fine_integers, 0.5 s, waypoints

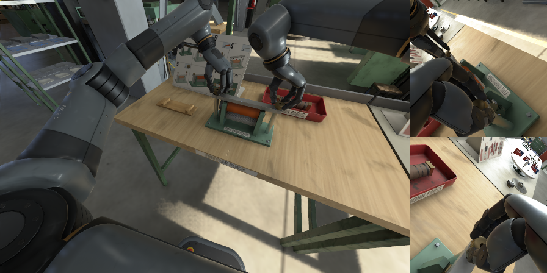R 591 -111 158, 1 -1 -100, 8 -100 1, 17, tips 19 31 123, 25 60 124, 6 70 126, -14 59 121. L 612 115 156, -1 -1 -100, 36 93 -1, 16, tips 25 -32 122, 25 -62 124, 6 -67 125, -14 -60 121. Base. Camera 129 24 422, 65 18 -74, 27 -96 0
59091,-11111,15813,31296,1330,196,1731,1858,3098,12259,2466,5954,12367,560,7004,12565,-1361,5868,12141,61249,11528,15607,-5695,-30796,110,1630,2524,-3181,12204,2489,-6209,12386,560,-6715,12453,-1371,-5974,12099,0,0,0

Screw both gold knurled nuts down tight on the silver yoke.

58301,-11094,16037,31358,1286,-26,2260,1858,2774,12271,2489,6268,12365,560,7328,12572,-1360,6105,12137,61404,11338,15822,-5732,-30882,115,2111,2539,-2901,12251,2503,-6514,12412,560,-7050,12461,-1372,-6228,12099,-17,0,-36
